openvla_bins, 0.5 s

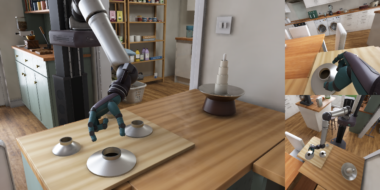R -100 114 668, 26 87 -41, -93 11 -35, 45, tips 15 5 124, 15 88 126, 6 43 74, -10 40 66, -21 39 60. Camera 393, 0 -95 -31

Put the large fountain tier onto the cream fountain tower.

129 128 128 128 128 128 120 128 128 128 128 128 128 128 128 128 128 128 128 128 128 128
